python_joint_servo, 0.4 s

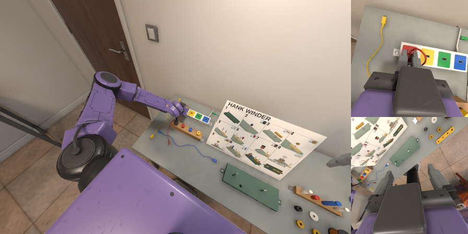R joints 154 77 52 121 65 133 -158, 377 -330 385, 0 0 -100, -48 -88 0, 94. L joints 89 51 54 102 -140 -50 107, 586 262 50, 66 3 -75, 5 -100 0, 15. Torso joints 788. Base. Camera 107 37 713, 48 30 -82, 53 -85 0
right.servo_j([2.692, 1.348, 0.902, 2.105, 1.128, 2.318, -2.757])
right.gripper.move(0.094)
left.servo_j([1.559, 0.894, 0.940, 1.783, -2.445, -0.871, 1.869])
left.gripper.move(0.015)
torso.move(0.788)
base.move(0.000, 0.000, 0.000)

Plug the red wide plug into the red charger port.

right.servo_j([2.682, 1.334, 0.904, 2.093, 1.138, 2.306, -2.753])
left.servo_j([1.550, 0.873, 0.931, 1.750, -2.423, -0.843, 1.847])
left.gripper.move(0.000)
